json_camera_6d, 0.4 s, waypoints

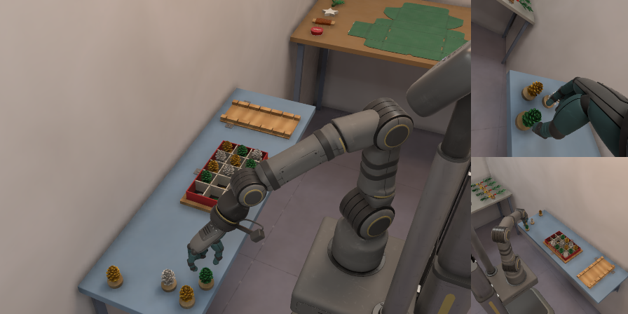R -67 238 1091, 1 76 65, -93 24 -27, 22, tips 12 15 104, 12 63 105, 5 36 62. Base. Camera 966, 0 -76 -65
{"arm": {"position": [-0.067, 0.238, 1.091], "rotation": [0.366, 0.605, -0.707, -0.931, 0.244, -0.273], "gripper": 0.022, "thumb": [0.012, 0.015, 0.104], "index": [0.012, 0.063, 0.105], "middle": [0.005, 0.036, 0.062]}, "base": [0.000, 0.000, 0.000]}

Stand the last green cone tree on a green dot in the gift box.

{"arm": {"position": [-0.067, 0.259, 1.111], "rotation": [0.480, 0.571, -0.666, -0.877, 0.318, -0.359], "gripper": 0.018, "thumb": [0.012, 0.019, 0.104], "index": [0.012, 0.059, 0.105], "middle": [0.005, 0.036, 0.062]}, "base": [0.000, 0.000, 0.000]}
